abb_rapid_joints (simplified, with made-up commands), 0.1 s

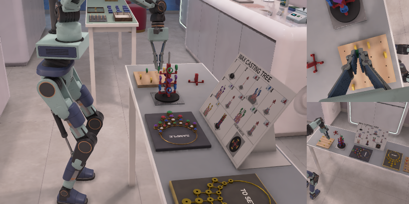R joints 60 55 68 106 -74 69 116, 512 -179 101, 6 -27 -96, -98 -20 0, 7. Torso joints 387. Base. Camera 516 -1766 658, -1 90 -43, 100 3 3
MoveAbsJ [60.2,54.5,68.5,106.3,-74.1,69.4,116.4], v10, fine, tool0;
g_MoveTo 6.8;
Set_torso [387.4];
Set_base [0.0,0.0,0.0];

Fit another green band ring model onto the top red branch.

MoveAbsJ [65.4,53.4,70.4,103.3,-72.2,70.7,108.8], v300, fine, tool0;
g_MoveTo 7.1;
Set_base [0.0,0.2,0.0];
